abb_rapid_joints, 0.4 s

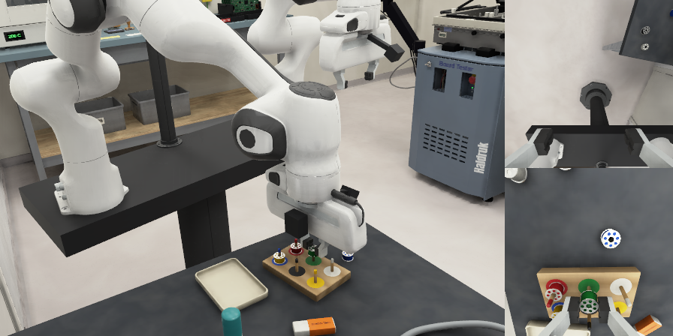R joints 3 39 11 97 -9 45 -72, 722 -213 47, 0 0 -100, 100 0 0, 19. L joints 22 3 6 117 0 60 28, 558 100 256, 0 0 -100, 0 -100 0, 80. Camera 1193 -709 516, -71 56 -42, 64 77 -6
T_ROB_R: MoveAbsJ [3.2,38.9,10.5,96.9,-9.3,44.9,-71.9], vmax, fine, tool0;
T_ROB_R: g_MoveTo 19.4;
T_ROB_L: MoveAbsJ [21.8,3.2,6.0,116.9,-0.4,59.9,27.9], vmax, fine, tool0;
T_ROB_L: g_MoveTo 80.0;

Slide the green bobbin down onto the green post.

T_ROB_R: MoveAbsJ [3.4,40.4,10.3,96.8,-9.6,43.5,-71.7], vmax, fine, tool0;
T_ROB_R: g_MoveTo 9.4;
